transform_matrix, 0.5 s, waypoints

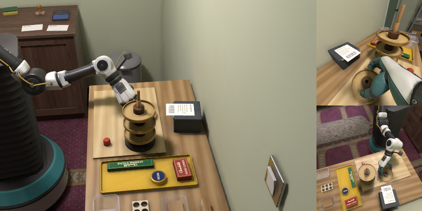R 642 -482 75, 54 4 -84, 7 -100 0, 70, tips 15 4 124, 23 89 126, 6 89 126, -10 40 66, -22 39 59. Base. Camera 349 -1749 1095, 22 75 -62, 96 -28 0
matrix: 0.838 0.071 0.542 0.642 0.059 -0.997 0.041 -0.482 0.543 -0.002 -0.840 0.075; gripper: 0.070; thumb: 0.015 0.004 0.124; index: 0.023 0.089 0.126; middle: 0.006 0.089 0.126; ring: -0.010 0.040 0.066; little: -0.022 0.039 0.059
base: 0.000 0.000 0.000

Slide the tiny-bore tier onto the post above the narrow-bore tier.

matrix: 0.836 0.070 0.544 0.647 0.057 -0.998 0.040 -0.482 0.545 -0.002 -0.838 0.066; gripper: 0.068; thumb: 0.015 0.007 0.124; index: 0.023 0.088 0.126; middle: 0.006 0.086 0.126; little: -0.021 0.039 0.059
